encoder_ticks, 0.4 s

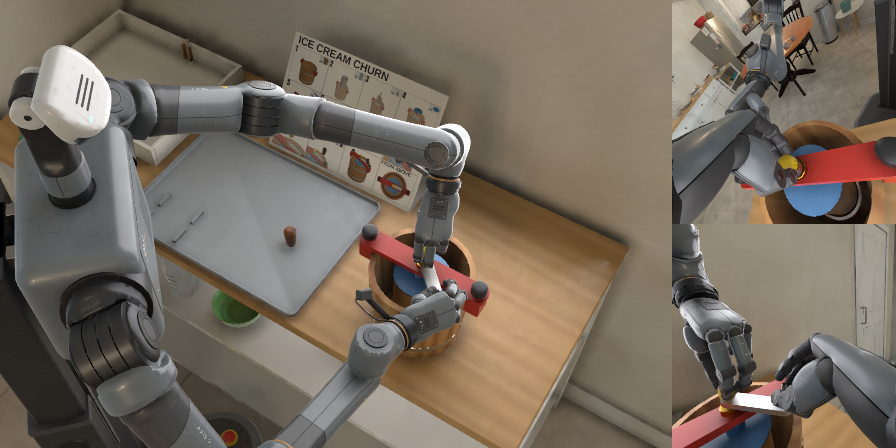R joints 18 37 -47 88 -47 -13 139, 622 -45 249, 39 71 -59, 91 -21 35, 13, tips 17 32 124, 25 62 125, 6 62 125, -13 40 67. L joints 63 25 -48 57 96 -85 -79, 619 44 258, 0 2 -100, 41 91 2, 20, tips 17 -28 124, 25 -64 125, 6 -65 124, -13 -40 58. Torso joints 844. Base. Camera 261 -834 1572, 12 59 -79, 97 -23 -2
2252,2471,1512,3055,1514,1895,3626,13,17,32,124,25,62,125,6,62,125,-13,40,67,2761,2332,1497,2696,3139,1081,1148,20,17,-28,124,25,-64,125,6,-65,124,-13,-40,58,844,0,0,2048

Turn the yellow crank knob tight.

2250,2470,1516,3053,1512,1900,3627,13,17,33,124,25,62,125,6,61,124,-13,40,66,2604,2475,1484,3048,2886,1365,1791,30,17,-23,124,25,-71,125,6,-72,124,-13,-40,62,844,0,0,2048
